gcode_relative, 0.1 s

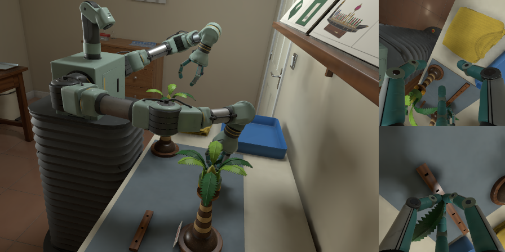R 567 -129 84, -27 0 -96, -48 86 14, 2, tips 0 -9 145, 8 5 145, -8 4 145. L 382 257 290, -32 -9 -94, 49 83 -25, 70, tips 0 43 146, 37 -21 147, -37 -21 146. Base. Camera 571 -990 648, -12 89 -43, 98 18 10

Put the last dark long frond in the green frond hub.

T1 G91 G1 X-3.7 Y1.1 Z14.3 A0.3 B-0.8 C2.7 S0.0
T2 G91 G1 X0.0 Y0.0 Z0.0 A0.0 B0.0 C0.0 S70.1
